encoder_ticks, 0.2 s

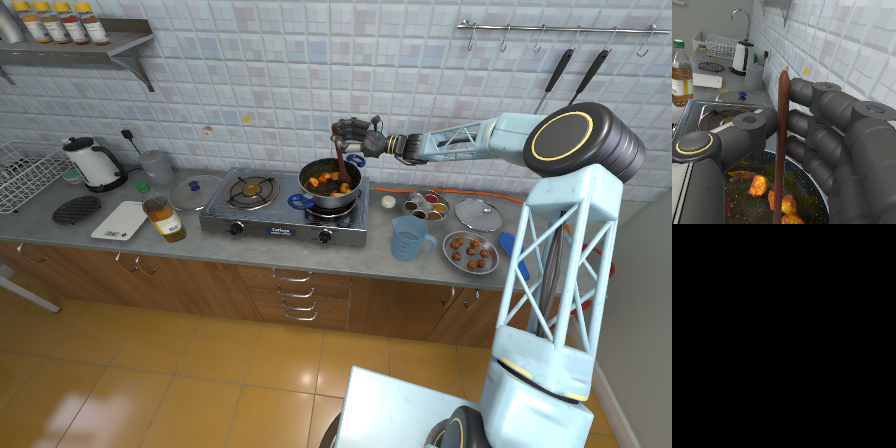R joints 10 52 38 85 81 53 -54, 839 449 372, 12 99 -4, 98 -11 19, 1, tips 0 -15 175, 30 9 177, 0 9 177, -30 10 177. Torso joints 515. Base. Head 16 48. Camera 16 225 845, 65 18 -74, 27 -96 0
2167,2642,2480,3014,2969,2656,1439,1,0,-15,175,30,9,177,0,9,177,-30,10,177,515,0,0,2048,2227,2591

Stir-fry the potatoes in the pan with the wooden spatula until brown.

2167,2641,2480,3014,2969,2656,1439,0,0,11,161,30,-4,171,0,-9,168,-30,-5,171,515,0,0,2048,2227,2591
